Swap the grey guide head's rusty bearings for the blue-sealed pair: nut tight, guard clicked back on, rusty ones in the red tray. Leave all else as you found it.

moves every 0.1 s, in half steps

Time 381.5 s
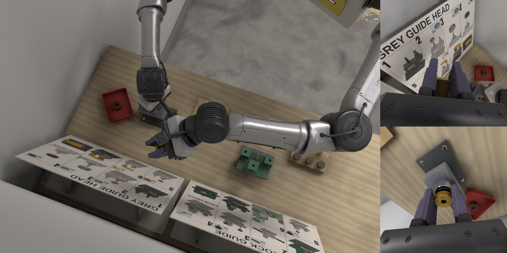C572 R473789362500600500427500432027e478739444 L476733310420556479475500597022e594722319

R498500504500606500500
R500500504500606500500
R500500504500606500500
R500500504500606500500e508522500
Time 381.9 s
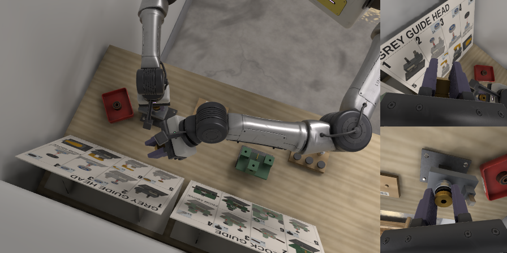C572 R473789362500600500400500505027e479742444 L476733310420556479475500597022e594722319

R500500504500606500500
R500500504500606500500
R500500504500604500500
R502500504500604500500
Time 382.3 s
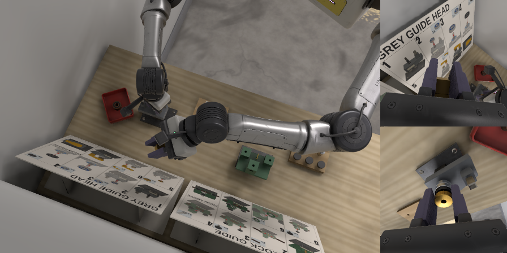C572 R473789362500600500433500574027e481746444 L476733310420556479475500597022e594722319

R502500504500606500500
R502500504500606498500
R502500502500604498500
R502500502500604498500
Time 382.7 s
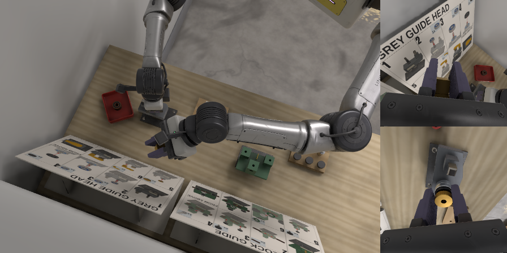C572 R473789362500600500496500600027e483749443 L476733310420556479475500597022e594722319

R502500502500606498500e516524495
R502500502500606500500
R502500502500604500500
R502500500500604500500
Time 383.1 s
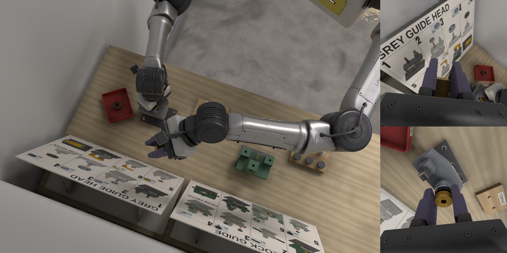C572 R473789362500600500575500566027e486754442 L476733310420556479475500597022e594722319

R502500500500606500500
R502500500498598500510
R500500500498560500508
R500500500500522500500
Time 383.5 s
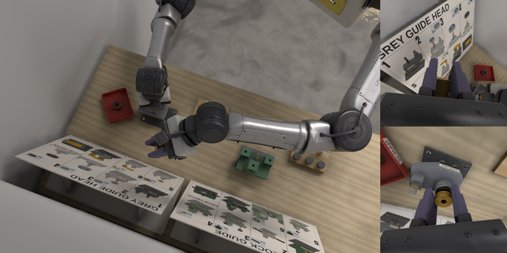C572 R473789362500600500599500515027e489757441 L476733310420556479475500597022e594722319

hold
hold
hold
R500500500500492500500
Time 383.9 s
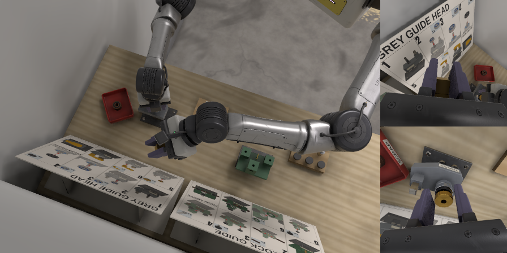C572 R473789362500600500599500515035e489758441 L476733310420556479475500597022e594722319

R500500500500456500500
R500498500500416500500
R500498500500398500500
R500500500500396500500e488484505
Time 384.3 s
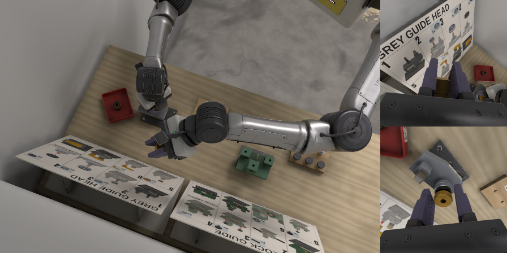C572 R473789362500600500572500569035e486754442 L476733310420556479475500597022e594722319

R500500500500394500500
R500500500500394500500
R498500500500396500500
R498500500500396500500
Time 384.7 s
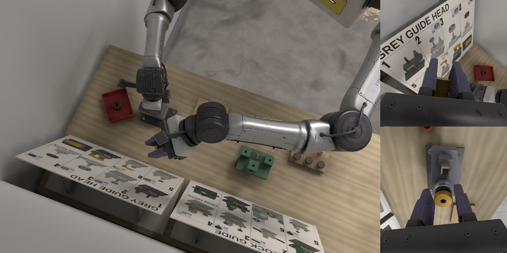C572 R473789362500600500512500599035e484750443 L476733310420556479475500597022e594722319

R500500500500394500500
R502498500500394500500
R500500500500394500500
R500500500500396500500
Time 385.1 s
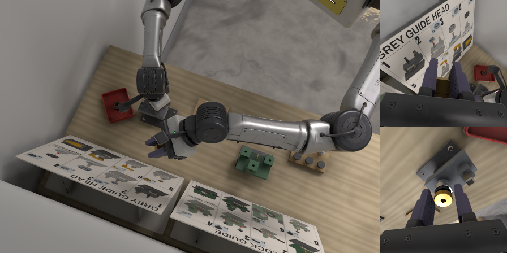C572 R473789362500600500430500571035e481746444 L476733310420556479475500597022e594722319

R500500500500396500500
R500498500500394500500e494490500
R500500500500394500500
R500500500500394500500
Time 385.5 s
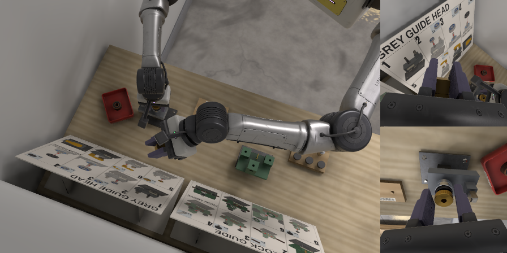C572 R473789362500600500401500510035e480743444 L476734310420556479475500597022e594722319

R498498500500394500500
R500500500500396500500
R500502500500396500500
R500500500500396500500
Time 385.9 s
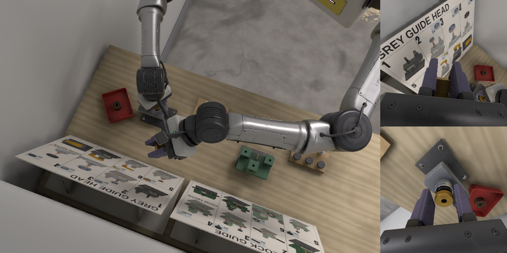C572 R473789362500600500429500429035e478739444 L476733310420556479475500597022e594722319

R500500500500396500500
R500498500500394500500
R500498500500394500500
R500500500500394500500
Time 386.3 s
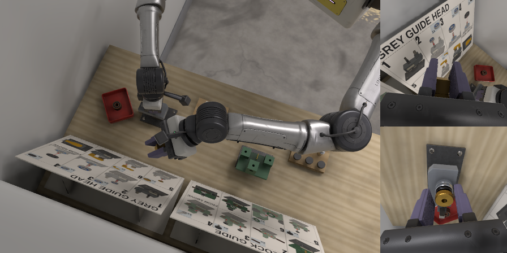C572 R473789362500600500501500400035e477736444 L476733310420556479475500597022e594722319

R500500500500396500500
R500500500500394500500
R500500500502394500500
R500500500500396500500
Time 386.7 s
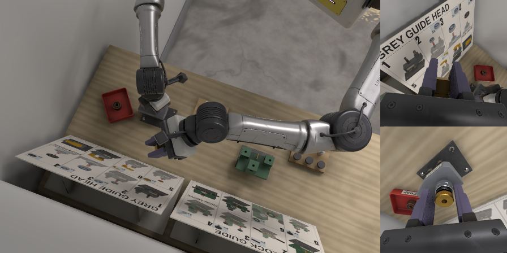C572 R473789362500600500572500431035e476734444 L476733310420556479475500597022e594722319

R500500500500396500500
R500500502500402500500
R500500500500438500500
R500500500500478500500
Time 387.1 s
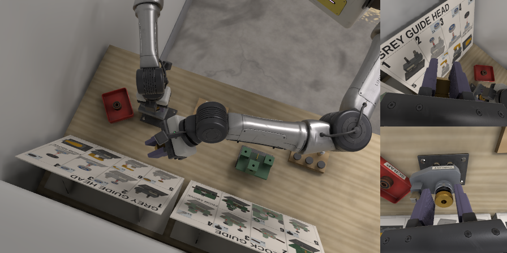C572 R473789362500600500598500480035e476732443 L476733310420556479475500597022e594722319

hold
R500500500500500500465
hold
hold
hold
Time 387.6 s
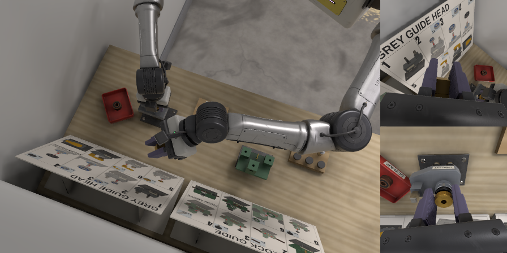C572 R473789362500600500598500480027e476732443 L476733310420556479475500597022e594722319

hold
hold
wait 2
R500500500500544500500
R500500500500588500500e504516502
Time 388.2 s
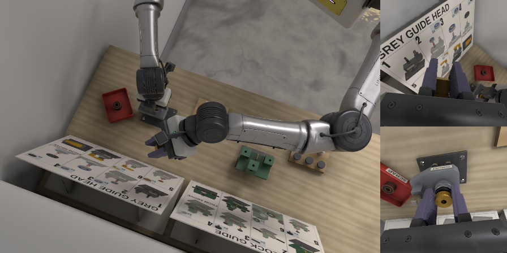C572 R473789362500600500595500468027e476732443 L476733310420556479475500597022e594722319

R500500500500604500500
R498500500500604500500
R498500500500606500500
R498500500500606500500
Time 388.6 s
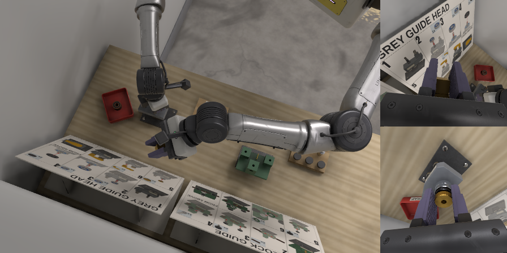C572 R474789362500600500536500407027e477735444 L477733310420556479475500597022e594722319

R498500500500606500500
R498500502500606500500
R498500502500606500500
R498500502500606500500
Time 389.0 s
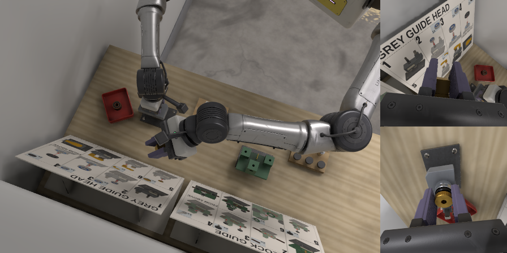C572 R474789362500600500458500409027e477737444 L476733310420556479475500597022e594722319

R498500502500606500500
R498500504500604500500
R498500504500606500500
R498500504500606500500e506520502
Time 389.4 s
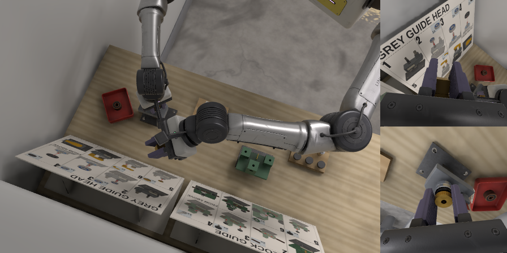C572 R473789362500600500406500466027e478740444 L476733310420556479475500597022e594722319

R500500504500604500500
R500500504500606500500
R500500504502606500500
R500500504502606500500
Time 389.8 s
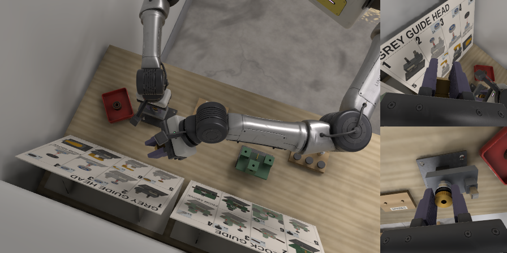C572 R473789362500600500410500543027e480744444 L476733310420556479475500597022e594722319

R502500504500606500500
R502500504500606500500
R502500504500604498500
R502500504500604498500
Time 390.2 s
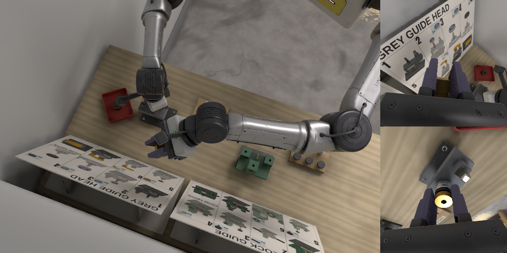C572 R473789362500600500466500594027e481747443 L476733310420556479475500597022e594722319

R502500504500606498500e514524497
R502500502500606500500
R502500502500606500500
R502500502500606500500
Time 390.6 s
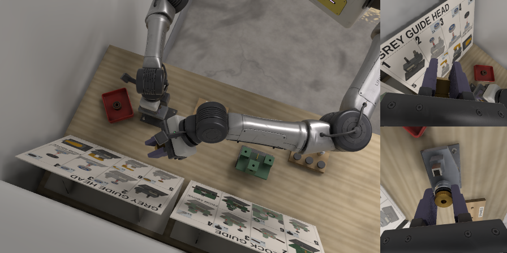C572 R473789362500600500534500594027e484751443 L476733310420556479475500597022e594722319

R502500502500606498500
R502500502500608500500
R500500500500608500500
R502500500500602500510
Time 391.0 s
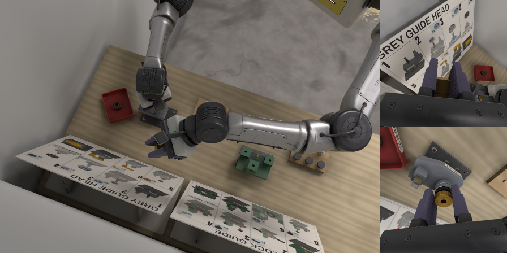C572 R473789362500600500594500534027e487756442 L476733310420556479475500597022e594722319

R500500500500564500508
R500500500500524500500
hold
hold
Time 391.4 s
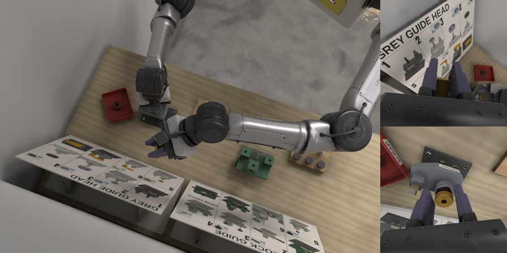C572 R473789363500600500599500515035e489757441 L476733310420556479475500597022e594722319

hold
R502500500500494500500
R500500500500458500500
R500500500500422500500
